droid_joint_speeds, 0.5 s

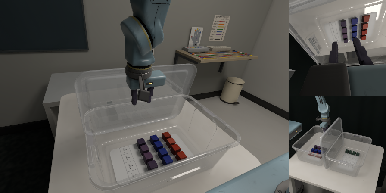R joints -32 34 -11 125 8 18 7, 462 158 207, 13 -1 -99, -1 -100 0, 36. Torso joints 595. Base. Camera 100 298 441, 79 -37 -49, -39 -92 6

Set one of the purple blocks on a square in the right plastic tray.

[0.21, 0.52, 0.25, 0.03, 0.23, -0.74, 0.14, 0.50, 0.000, 0.000, 0.000, 0.000]
